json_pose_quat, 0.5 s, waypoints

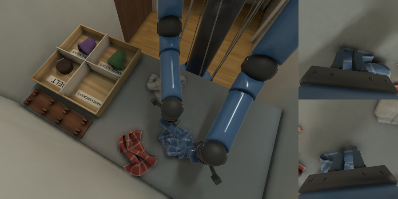R 494 15 19, 0 0 -100, -100 9 0, 26. L 564 188 19, 0 0 -100, 64 -77 0, 26. Base. Camera 665 47 731, -31 -22 -93, -49 87 -4
{"right": {"position": [0.494, 0.015, 0.019], "rotation": [0.002, 0.675, -0.738, 0.000], "gripper": 0.026}, "left": {"position": [0.564, 0.188, 0.019], "rotation": [0.000, -0.940, -0.341, 0.000], "gripper": 0.026}, "base": [0.000, 0.000, 0.000]}

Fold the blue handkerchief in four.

{"right": {"position": [0.493, 0.016, 0.013], "rotation": [0.001, 0.675, -0.738, 0.000]}, "left": {"position": [0.563, 0.188, 0.013], "rotation": [0.000, -0.940, -0.341, -0.001]}}
